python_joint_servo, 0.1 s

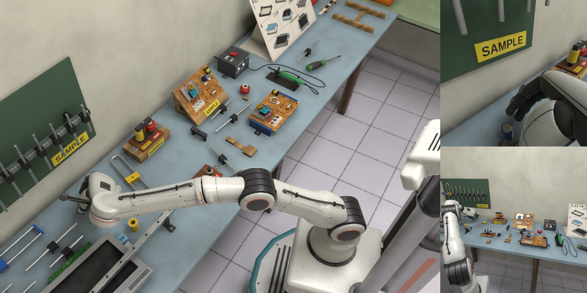R joints -22 49 53 -70 74 110, 898 161 49, 55 10 -83, 19 -98 0, 46, tips 21 33 177, 33 100 178, 9 100 178, -14 57 94, -30 56 84. Torso joints 270. Base. Camera 248 737 1257, 18 -60 -78, -96 -29 1
arm.servo_j([-0.381, 0.857, 0.924, -1.227, 1.292, 1.919])
arm.gripper.move(0.046)
arm.move_thumb(0.021, 0.033, 0.177)
arm.move_index(0.033, 0.100, 0.178)
arm.move_middle(0.009, 0.100, 0.178)
arm.move_ring(-0.014, 0.057, 0.094)
arm.move_little(-0.030, 0.056, 0.084)
torso.move(0.270)
base.move(0.000, 0.000, 0.000)

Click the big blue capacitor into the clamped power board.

arm.servo_j([-0.379, 0.884, 0.907, -1.229, 1.279, 1.934])
arm.move_little(-0.029, 0.056, 0.084)
